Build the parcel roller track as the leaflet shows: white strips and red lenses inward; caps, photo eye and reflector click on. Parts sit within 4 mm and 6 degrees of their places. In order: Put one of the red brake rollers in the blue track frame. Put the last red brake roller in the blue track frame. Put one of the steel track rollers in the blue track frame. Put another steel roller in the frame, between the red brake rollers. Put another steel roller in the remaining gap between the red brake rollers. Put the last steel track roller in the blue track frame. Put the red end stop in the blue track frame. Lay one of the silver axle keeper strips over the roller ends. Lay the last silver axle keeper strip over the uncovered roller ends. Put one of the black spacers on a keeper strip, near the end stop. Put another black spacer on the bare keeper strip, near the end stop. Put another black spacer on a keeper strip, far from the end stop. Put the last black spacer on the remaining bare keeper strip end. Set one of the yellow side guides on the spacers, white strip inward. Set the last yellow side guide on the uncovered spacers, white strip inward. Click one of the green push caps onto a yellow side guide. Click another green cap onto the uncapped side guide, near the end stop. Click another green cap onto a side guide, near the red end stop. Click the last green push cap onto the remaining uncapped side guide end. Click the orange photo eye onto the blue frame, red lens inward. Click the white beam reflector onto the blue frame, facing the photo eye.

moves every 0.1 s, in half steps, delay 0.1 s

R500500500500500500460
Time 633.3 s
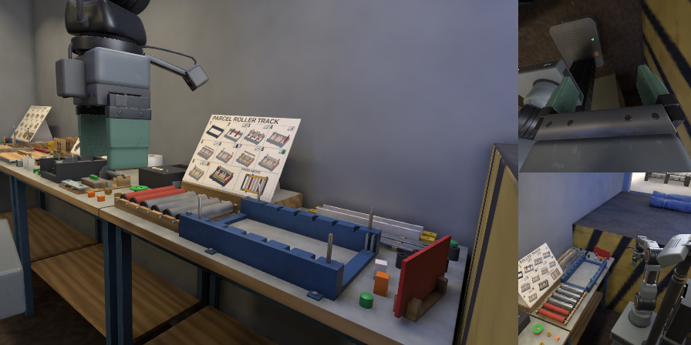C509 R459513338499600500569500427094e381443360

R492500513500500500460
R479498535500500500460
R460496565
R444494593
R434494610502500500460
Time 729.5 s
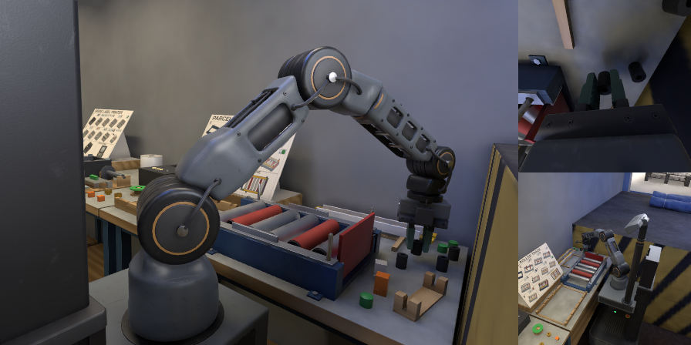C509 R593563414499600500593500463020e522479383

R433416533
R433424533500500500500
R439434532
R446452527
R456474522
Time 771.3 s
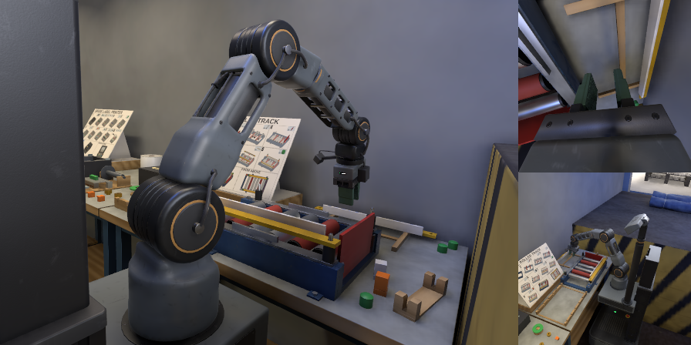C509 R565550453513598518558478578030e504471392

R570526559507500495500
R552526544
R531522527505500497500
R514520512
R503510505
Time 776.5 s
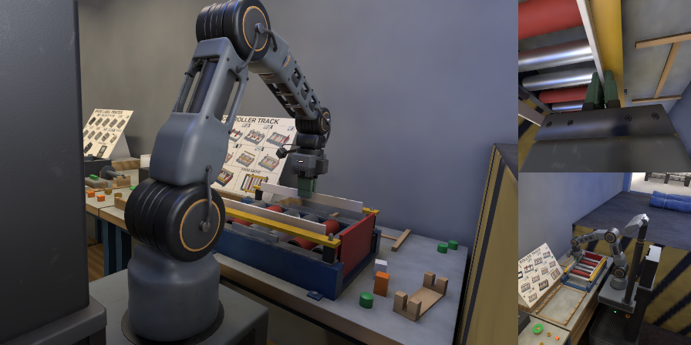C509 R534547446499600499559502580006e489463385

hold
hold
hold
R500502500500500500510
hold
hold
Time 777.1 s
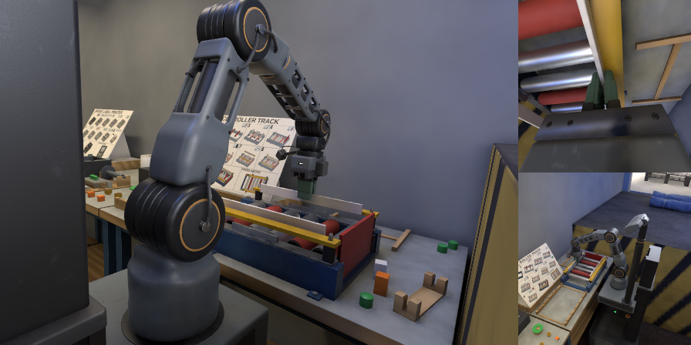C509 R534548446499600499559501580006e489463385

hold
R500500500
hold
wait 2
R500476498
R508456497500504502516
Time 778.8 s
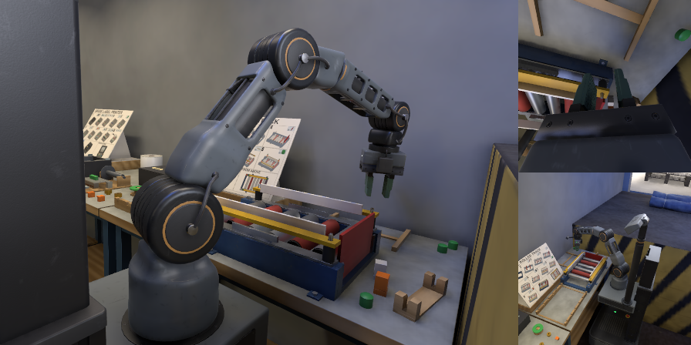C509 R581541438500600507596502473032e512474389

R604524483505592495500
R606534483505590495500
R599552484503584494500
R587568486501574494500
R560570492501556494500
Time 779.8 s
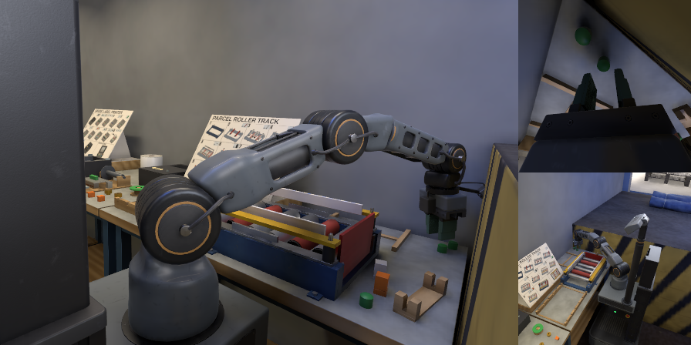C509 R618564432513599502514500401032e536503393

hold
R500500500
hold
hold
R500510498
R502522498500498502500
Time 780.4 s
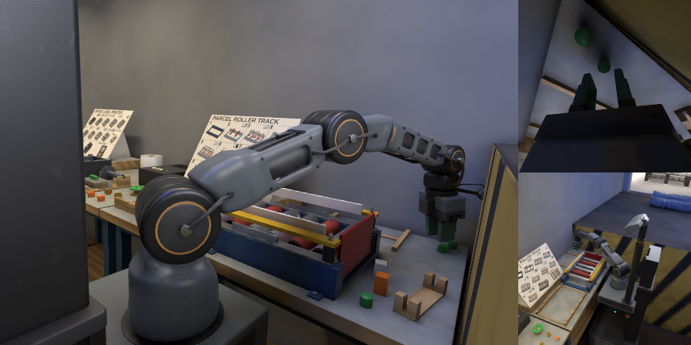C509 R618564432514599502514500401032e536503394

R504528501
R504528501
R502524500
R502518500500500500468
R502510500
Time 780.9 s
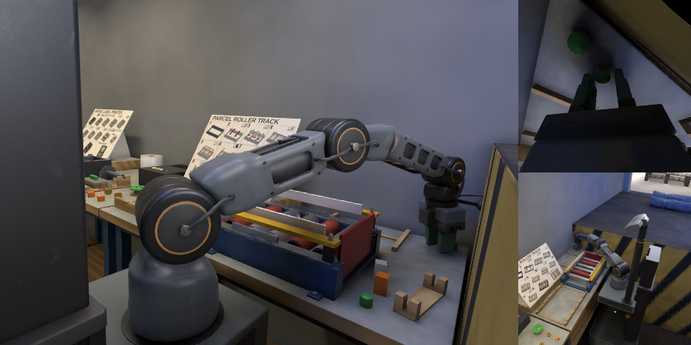C509 R619571432513599502515500401032e538507394

hold
R500502500
hold
hold
R498480500
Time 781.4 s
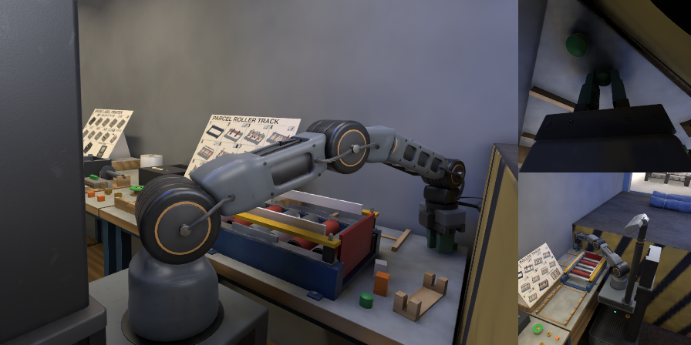C509 R619572432513599502515500401021e538508394

R494456501500502500500
R470438510500506498500
R440434522500508500500
R413440532500514500500
R396454538500518500500
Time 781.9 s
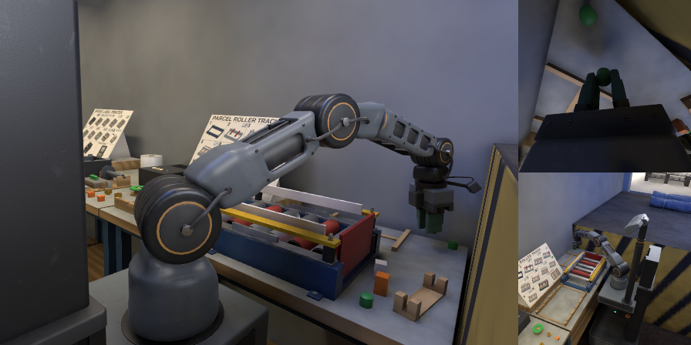C509 R610559435514599502510501401021e532496394

R385464542500520502500
R380470545500524502500
R382476546500526502500
R383478544500526502500
R381478544500526500500
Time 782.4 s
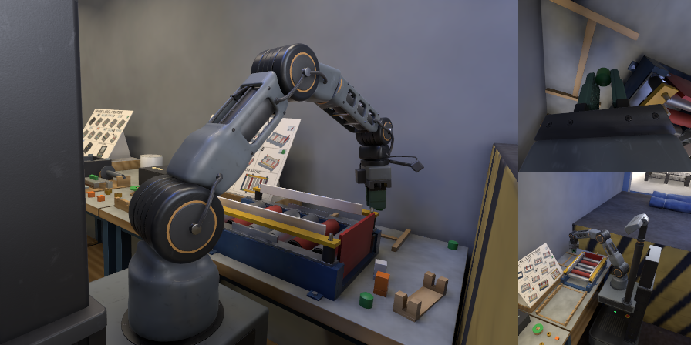C509 R578550447514599499488500401021e512477395

R380478545500528500500
R382478546500528502500
R382478546500528502500
R380478545500526502500
R380478545500526502500
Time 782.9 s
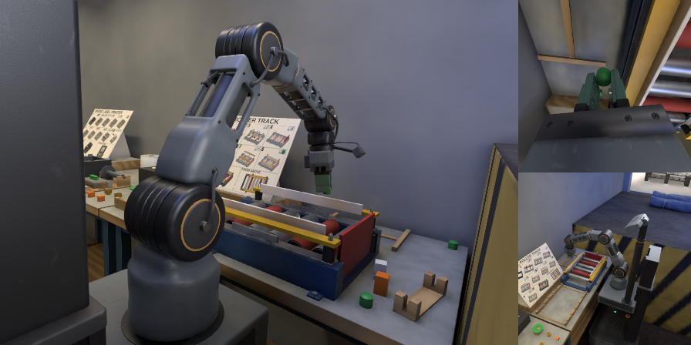C509 R546544459514599495463500407021e496468395

R380478545500524502500
R382478546500522500500
R387482544500520500500
R395488542500518502500
R414498534500512502500
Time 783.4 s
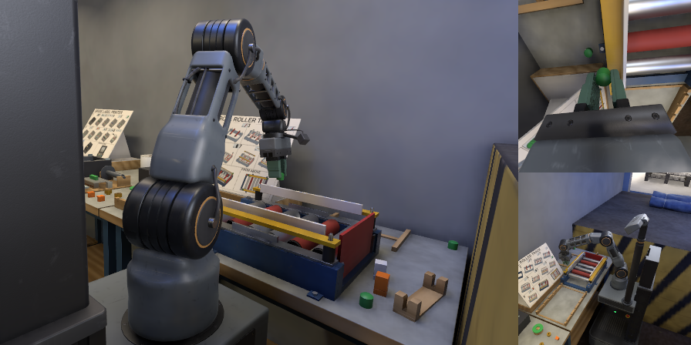C509 R514539471513599492445500417021e484466397

R434506527502508502500
R464514515
R487516506500502500500
R498512502
hold
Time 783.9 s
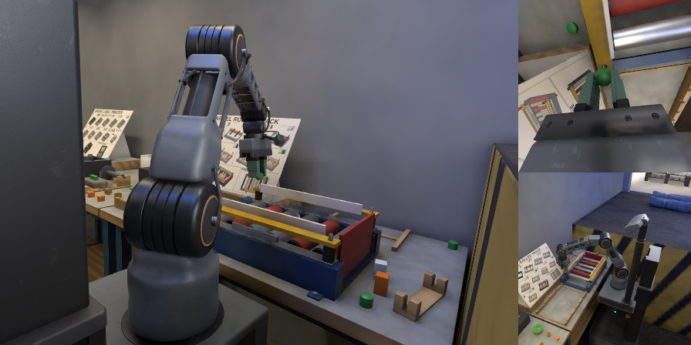C509 R502541476512599491440500420021e480468400

hold
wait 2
R500504500
R500510502500500502500
R500512502
R502512500
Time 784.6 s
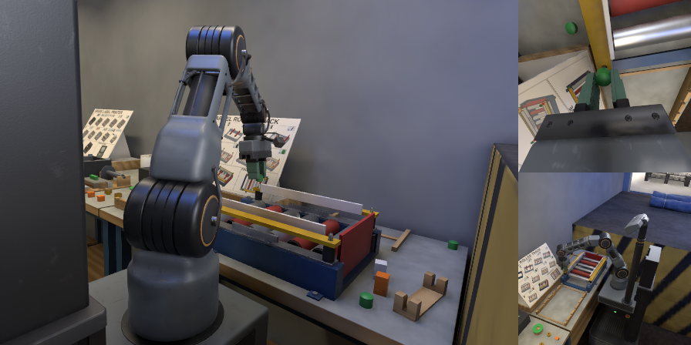C509 R502542476511599491440500420021e480468401

R500512498
R500514500
R500514500
R500516500
R500514500
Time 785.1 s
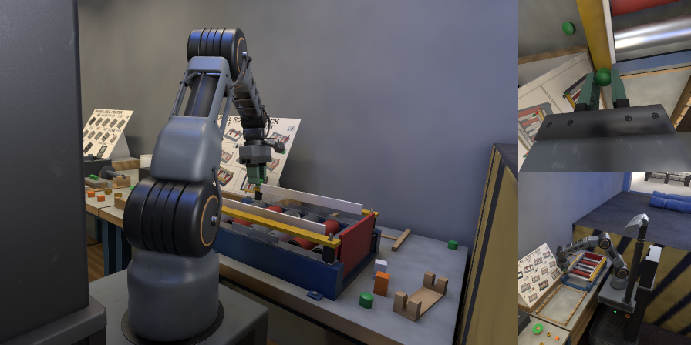C509 R502546476511599491440499420021e480469402

R500514500
R500514500
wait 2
R500504500500500500500
R502494500
R502492498
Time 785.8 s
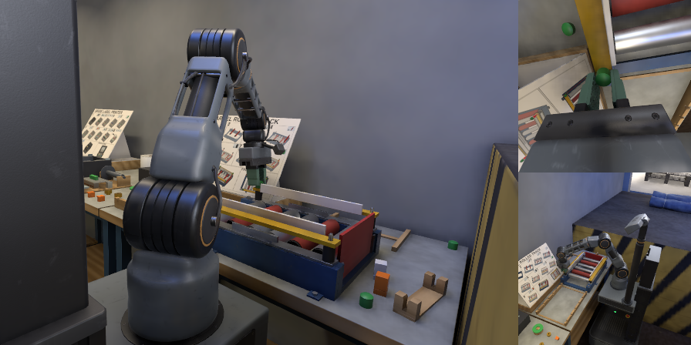C509 R502547476511599491440500420021e480469402

R502492498500500498500
hold
hold
R502492498500500498510
hold
hold
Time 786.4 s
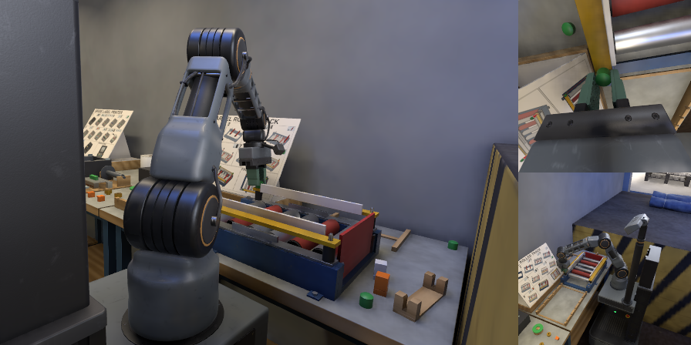C509 R502547476511599492440500420021e480469402

hold
hold
hold
hold
hold
R502478500500496500500
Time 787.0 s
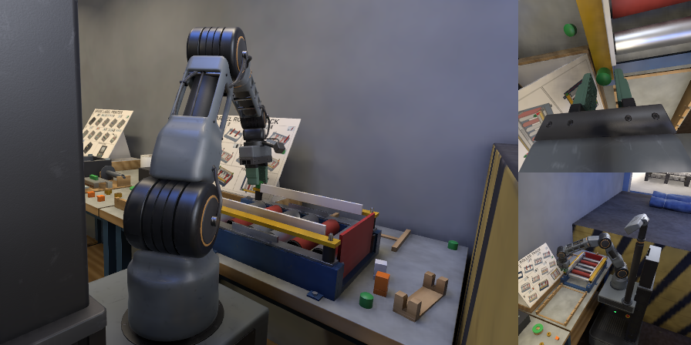C509 R502546475512599492440501420031e480468401

R508456499500486498500
R526456500500460498500
R544466502500434498500
R552478503498418498500
R552486503499410496500
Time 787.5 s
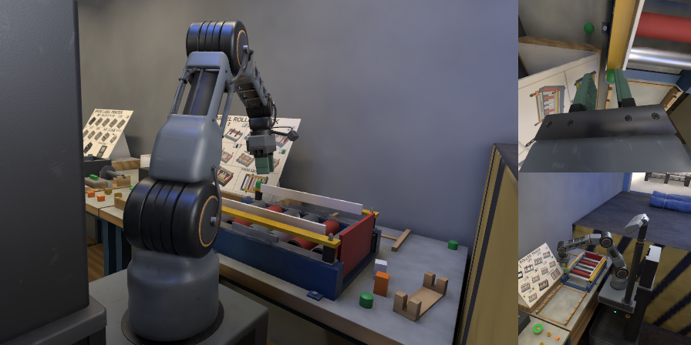C509 R509537476515599497474501404031e481467398

R550492505501406496500
R546494505500406498500
R544496504500406498500
R542496504503408496500
R540498502503406496500
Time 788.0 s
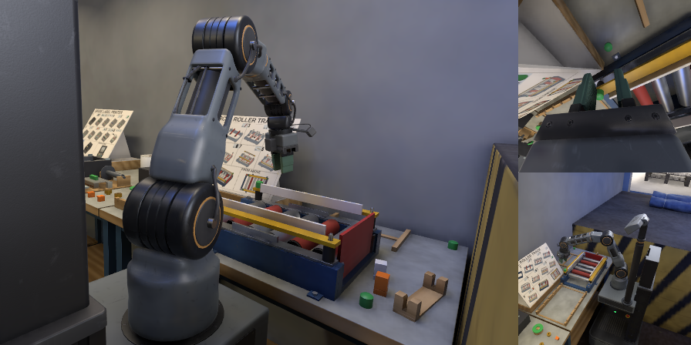C509 R522535477514598511558501419031e485466395

R538500501503408496500
R534508503502412498500
R528518502502414498500
R522526503502414498500
R514532502504412499500
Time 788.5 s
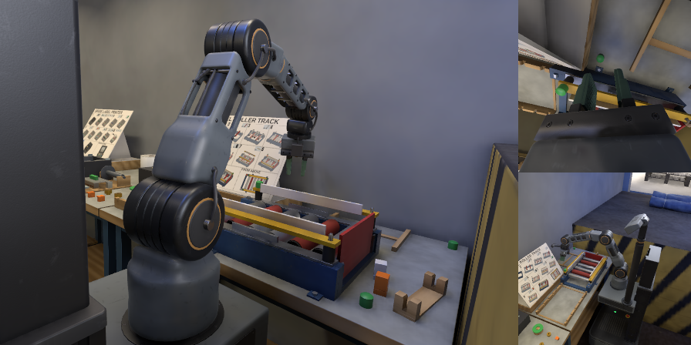C509 R531537478500598521600502491031e490467395

R508538501504410501500
R504542501502408500500
R498546500502406500500
R494548499504408501500
R492548499504412503500
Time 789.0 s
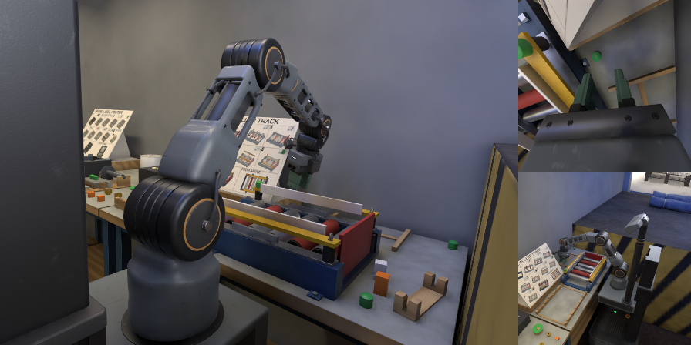C509 R532549478482597516571502570031e497473401

R490550499502418502500
R488548498502430502500
R488542498502446500500
R490532499500468500500
R494522499
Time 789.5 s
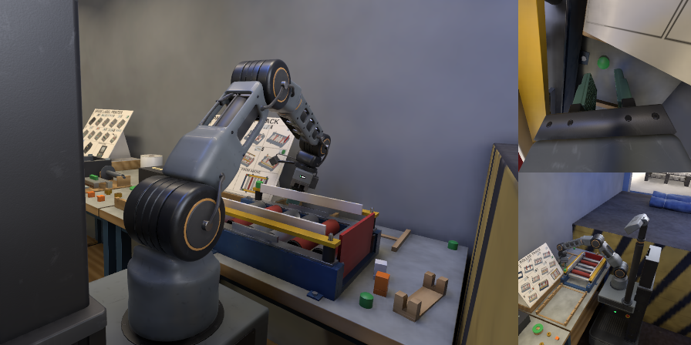C509 R529561477474596503514501599031e501480409

R496512499500498500500
hold
hold
hold
R498510502
R495522503502500498500
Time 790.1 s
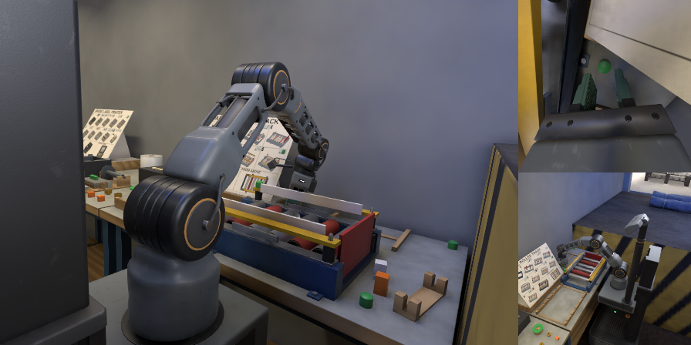C509 R529563477474596502512501599031e502481410

R493528503
R494528501
R494524499
R496518499500500500469
R498510500
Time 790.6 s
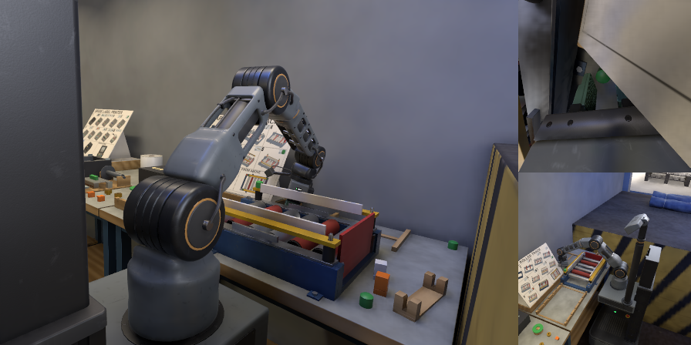C509 R527570478474597503512500599031e502483412

hold
R500502500
R500500500
hold
hold
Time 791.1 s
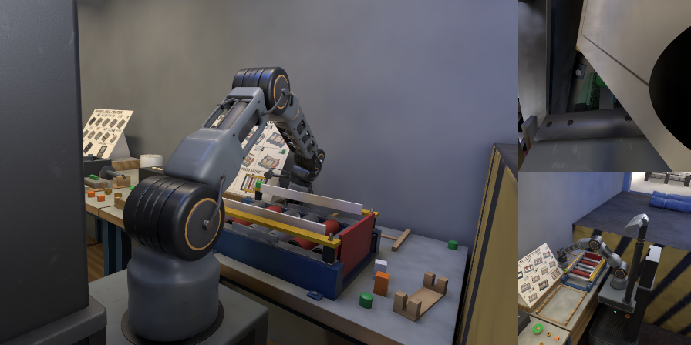C509 R527572478474597503512500599021e502483412

R502478500
R504450499500504500500
R507420493500512500500
R508400483498522502500
R508390461498534502500
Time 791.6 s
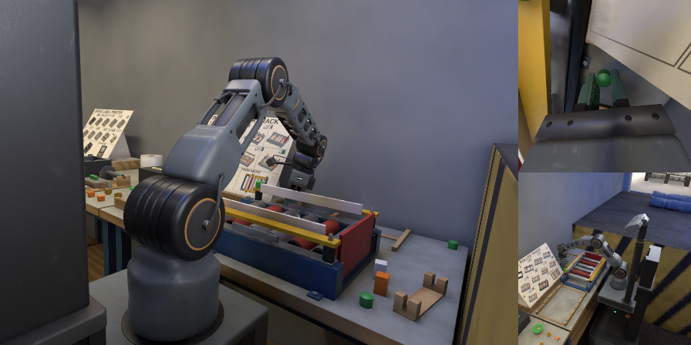C509 R528561477475597504516500599021e500479409

R507394436500542500500
R503416408500548500500
R498446387500552502500
R496472376498556502500
R496490370498558502500
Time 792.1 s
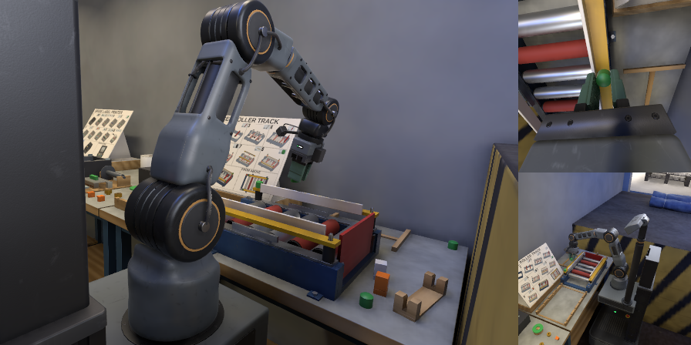C509 R529536454479596516559500581021e491463386

R501498369498560500500
R505498367498560500500
R509500368498558502500
R513500368498558502500
R517502367498556500500
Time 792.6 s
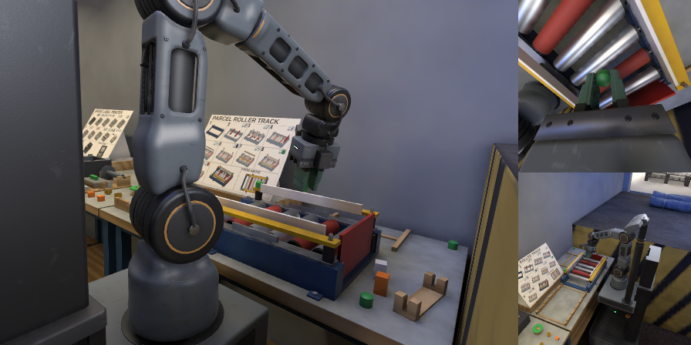C509 R529535418489596525593501537021e472457362

R519502367498550500500
R520506374498544500500
R519508381498538500500
R514514401498528500500
R511520425498518502500
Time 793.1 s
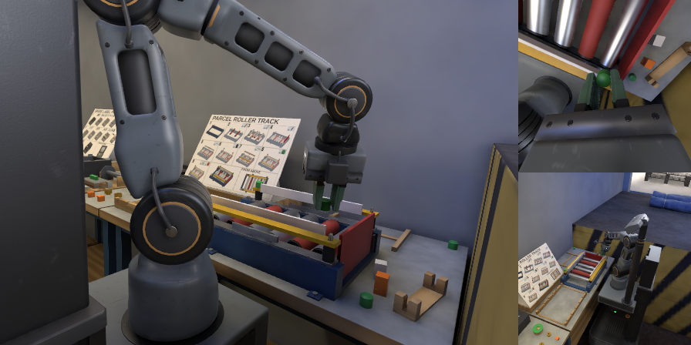C509 R534536384501596527600501495021e456459359

R508524457498510502500
R505522482498504500500
R501514496
hold
hold
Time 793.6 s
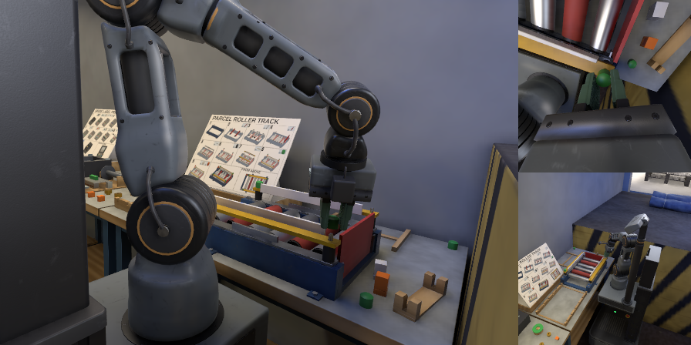C509 R535541376502596526599501488021e457459362

hold
R500506500498500500500
R500512500
R502514500
R502512498
R500512498
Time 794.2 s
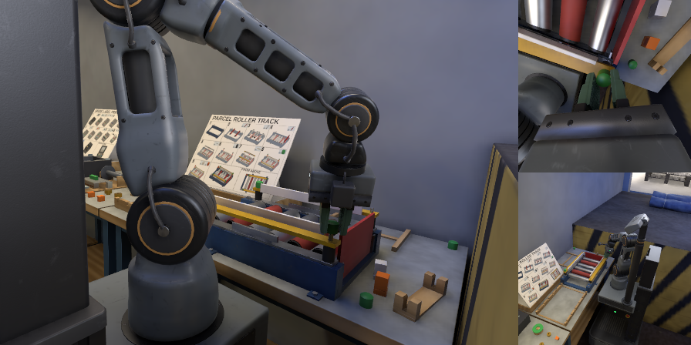C509 R535543376502597525599501489021e458459361

R500512500
R500514500
R500516500
R500516500
R500516500
